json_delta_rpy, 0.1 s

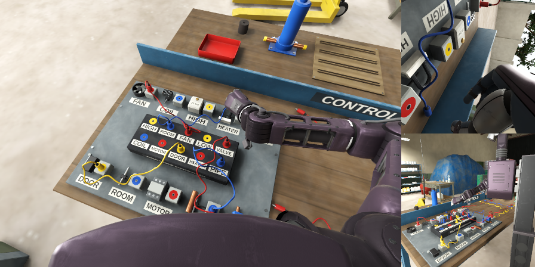R 493 -134 116, 66 -44 -61, 55 84 -1, 16, tips 13 20 104, 13 60 105, 6 37 62, -8 34 56, -18 33 50. Base. Head 0 62. Camera 114 -2 608, 47 0 -88, 0 -100 0

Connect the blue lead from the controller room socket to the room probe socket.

{"arm": {"position": {"x": 15.2, "y": -3.1, "z": -8.3}, "rotation": {"roll": -0.6, "pitch": 1.4, "yaw": 1.1}}}
